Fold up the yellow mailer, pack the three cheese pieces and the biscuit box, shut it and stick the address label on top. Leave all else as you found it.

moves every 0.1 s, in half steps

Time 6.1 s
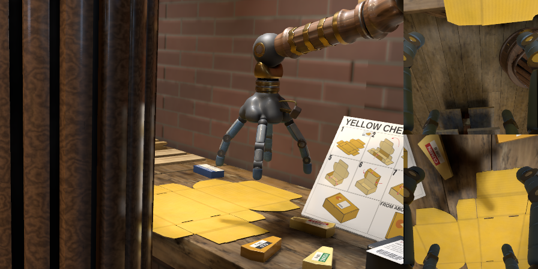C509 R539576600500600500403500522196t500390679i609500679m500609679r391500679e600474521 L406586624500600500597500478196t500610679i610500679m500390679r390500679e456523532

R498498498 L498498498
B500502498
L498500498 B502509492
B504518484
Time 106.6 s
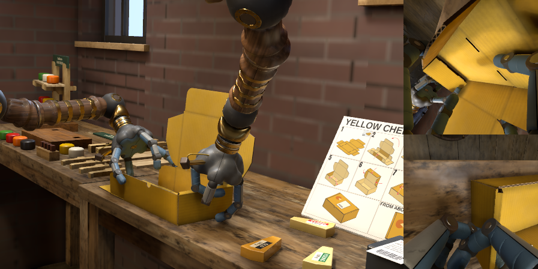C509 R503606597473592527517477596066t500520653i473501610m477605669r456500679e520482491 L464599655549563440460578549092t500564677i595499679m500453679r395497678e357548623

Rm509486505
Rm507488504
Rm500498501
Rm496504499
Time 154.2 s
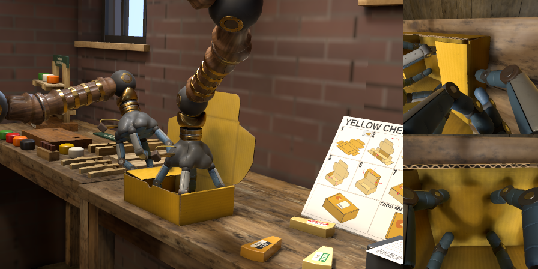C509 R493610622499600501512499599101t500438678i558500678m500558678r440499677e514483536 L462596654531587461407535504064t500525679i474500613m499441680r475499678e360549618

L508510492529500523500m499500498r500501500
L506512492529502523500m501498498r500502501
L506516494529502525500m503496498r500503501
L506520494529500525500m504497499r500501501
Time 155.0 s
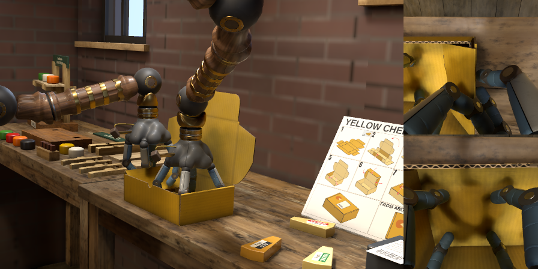C509 R493610622499600501512499599101t500438678i558500678m500558678r440499677e514483536 L463602653503600496401504512066t500525679i474500613m503439679r475501679e366548617

Lm491506502
Lm490506501
Lt500499499i501499502m490506499
hold
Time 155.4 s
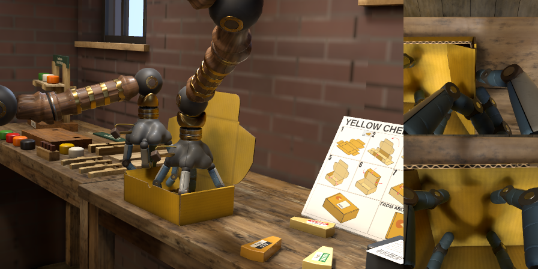C509 R493610622499600501512499599101t500438678i558500678m500558678r440499677e514483536 L464602653503600496401504513064t500525678i474500613m496442681r475501679e366548617

hold
hold
hold
L500502502500490500500
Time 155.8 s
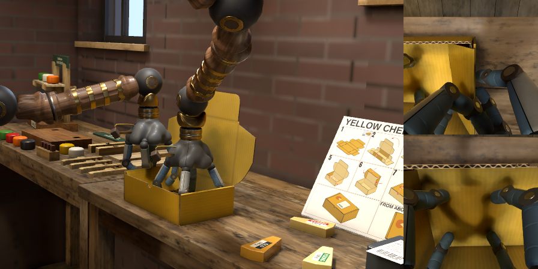C509 R493610622499600501512499599101t500438678i558500678m500558678r440499677e514483536 L464602653503600496401504512062t500524678i474499613m494443680r475501679e366548617

L500502504500482500500
L500502504500478500500
L500502506500478500500
L500504506500476500500
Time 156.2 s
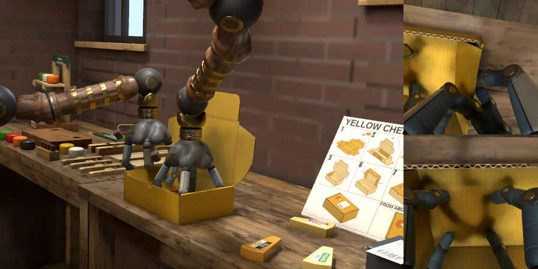C509 R493610622499600501512499599101t500438678i558500678m500558678r440499677e514483536 L464602653504600497400504497062t500525678i475499613m495444680r475501679e366548616

L500504506500476500500t500500502i499502500m510494498
L498504508500478500500t500499502m510494497
L498504506498482500500t500498502i499503500m510494497
L500504502t500497500i499502501m504495498
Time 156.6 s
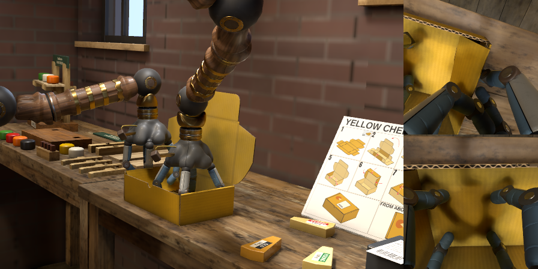C509 R493610622499600501512499599101t500438678i558500678m500558678r440499677e514483536 L463603654504600497401504484066t500525680i473501612m507439677r475501679e366548616

Li500501502m496497500
Lt500498497i501499503m490501502
hold
hold
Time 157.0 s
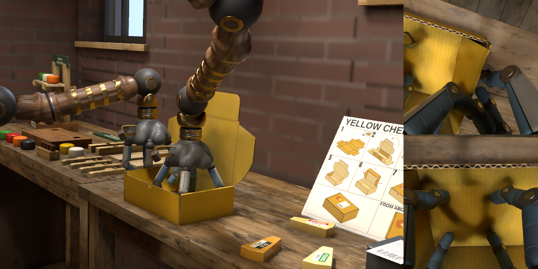C509 R493610621499600501512499599101t500438678i558500678m500558678r440499677e514483536 L463603654504600497402504483067t500524678i473501612m503437678r475501679e366548616

Lt500502500i502498501m495505501
Lt500503501i502497501m493508500
Li503496502m491509500
L500502502t500502501i503497504m490510499
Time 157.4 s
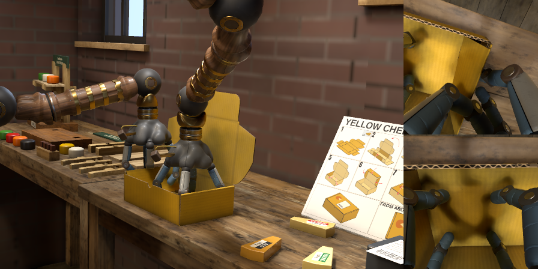C509 R493610621499600501512499599101t500438678i558500678m500558678r440499677e514483536 L464603654505600497401504483068t500526679i474498611m501439680r475501679e366548616

Lt500500501i503498506m490511499
Lt500498501i502500508m491511498
hold
hold
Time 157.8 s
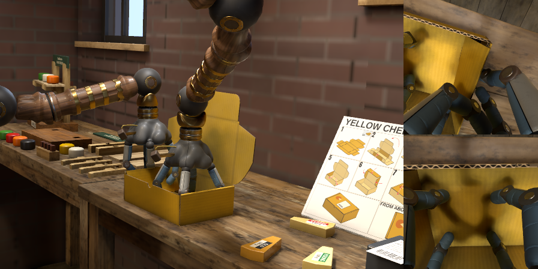C509 R493610621499600501512499599101t500438678i558500678m500558678r440499677e514483536 L464602654505600496401504484065t500526681i475498614m500442680r475501679e366548616

L498506502502492502500
L500510504504488504500
L500510504506488506500t500499498i499503500m500498499
L498512504508486506500t500498496i499504499m498496498
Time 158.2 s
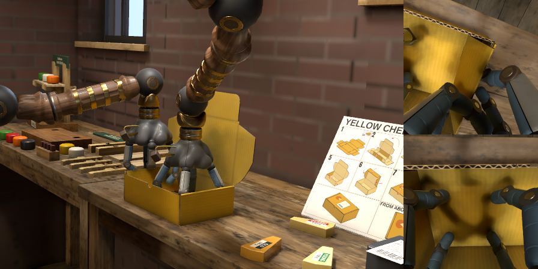C509 R493610621499600501512499599101t500438678i558500678m500558678r440500677e513483536 L464602654503600499402503480065t500526681i474499613m502442679r475501679e367548616

L498514504508484506500i498504499m496494498
L500512502506486506500t500496495i499504501m491494499
L500510504504488506500t500495496i501502505m490495501
L498508504504492504500t500493498i504500509m490499502
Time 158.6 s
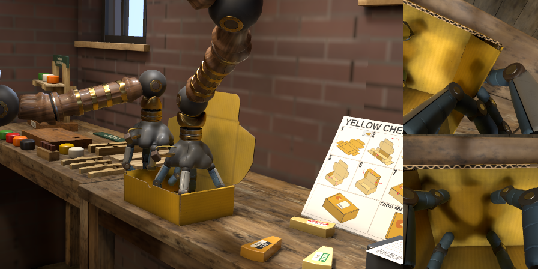C509 R493610621499600501512499599101t500438678i558500678m500558678r440499677e513483536 L464603655499600505404501472069t500526677i472503609m506437677r475501679e368548616

hold
hold
hold
L500510502
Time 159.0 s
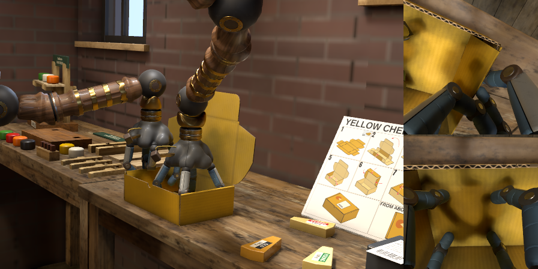C509 R493610621499600501512499599101t500438678i558500678m500558678r440499677e513483536 L464603655499600505404501472067t500524678i473502610m506437678r475501679e368548616

L500508502498496502500
L494502502492504508500
L490498504486512513500e519488533
L488496508488522510500t500504502i501498501m494506500
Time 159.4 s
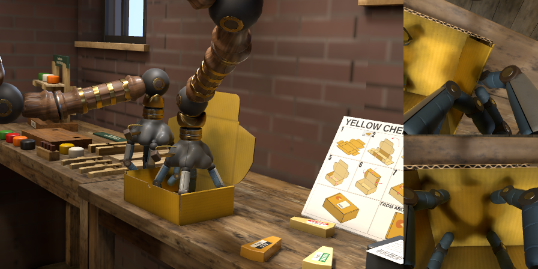C509 R493610621499600501512499599101t500438678i558500678m500558678r440499677e514483536 L463602655495600499402495480067t500520676i475502616m502434679r475501679e370547619

L485498515494528504500t500508505i500496499m493511500
L485498515500530502500t500506504i499497497m491512499
L485500515502528504500t500501501i499500499m490514498
L484504513502524506500t500498499
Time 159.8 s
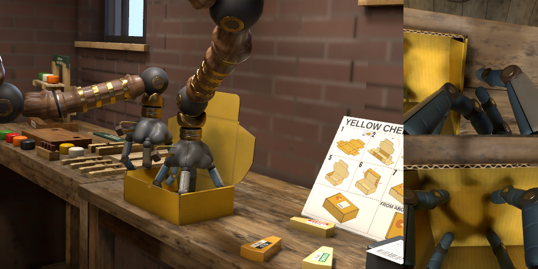C509 R493610621499600501512499599101t500438678i558500678m500558678r440500677e514483536 L461602658493600501400493503075t500526680i474499614m499431680r475501679e369546621

L486508513504518506500m492514498
L488510510508510508500t500499499m495514498
L488512508510504512500m498514498
L488514506513500516500m501514499
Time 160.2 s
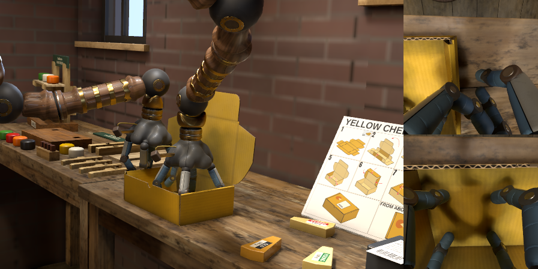C509 R493610621499600501512499599101t500438678i558500678m500558678r440500677e514483536 L460602659489599507401489511075t500525679i474500614m498430679r475501679e369546621

L488514506515498517500m503514499
L490512508515498515500m503514498
L490510508513498514500i500500499
L490512506m498514498
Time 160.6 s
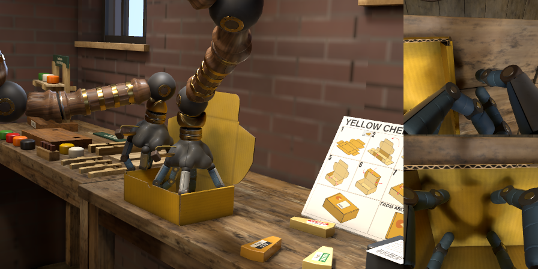C509 R493610621499600501512499599101t500438678i558500678m500558678r440500677e513483536 L459603660482597517402480510075t500525679i474500612m504430678r475501679e371546621

Li501500500m494514498
Li502500501m490514498
Li502499503
Li503499506m490513499
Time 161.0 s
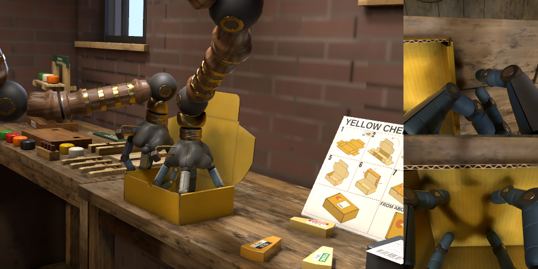C509 R493610621499600501512499599101t500438678i558500678m500558678r440500677e513483536 L459603660482597516403480510075t500525679i474500610m502431678r475501679e372545622

hold
hold
hold
L490512508504496504500
